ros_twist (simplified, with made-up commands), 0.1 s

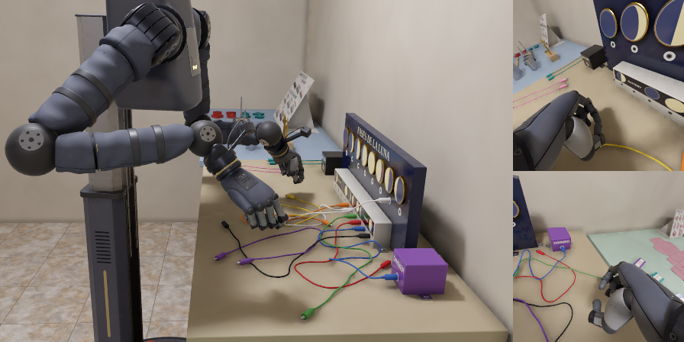R 335 -330 138, 22 26 -94, 77 -64 0, 10, tips 17 29 107, 18 65 107, 7 43 74, -10 40 66, -21 39 59. L 410 227 48, 34 -6 -94, -19 -98 -1, 0, tips 17 -39 106, 20 -53 107, 7 -43 68, -10 -42 61, -21 -40 55. Base. Camera 375 -1307 558, -6 95 -30, 100 8 2

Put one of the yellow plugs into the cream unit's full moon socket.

right_twist: {linear: {x: 0.000, y: 0.000, z: 0.000}, angular: {x: 0.00, y: 0.00, z: 0.00}}
right_gripper: {position: 0.010}
right_thumb: {thumb_x: 0.000, thumb_y: 0.000, thumb_z: 0.000}
right_index: {index_x: 0.000, index_y: 0.000, index_z: 0.000}
right_middle: {middle_x: 0.000, middle_y: 0.000, middle_z: 0.000}
right_ring: {ring_x: 0.000, ring_y: 0.000, ring_z: 0.000}
right_little: {little_x: 0.000, little_y: 0.000, little_z: 0.000}
left_twist: {linear: {x: -0.006, y: -0.020, z: -0.018}, angular: {x: 0.01, y: 0.00, z: -1.27}}
left_gripper: {position: 0.011}
left_thumb: {thumb_x: 0.002, thumb_y: 0.029, thumb_z: 0.001}
left_index: {index_x: -0.010, index_y: -0.032, index_z: -0.002}
left_middle: {middle_x: 0.000, middle_y: 0.001, middle_z: 0.016}
left_ring: {ring_x: 0.000, ring_y: 0.000, ring_z: 0.000}
left_little: {little_x: 0.000, little_y: 0.000, little_z: 0.000}
cmd_vel: {linear: {x: 0.000, y: 0.000}, angular: {z: 0.00}}
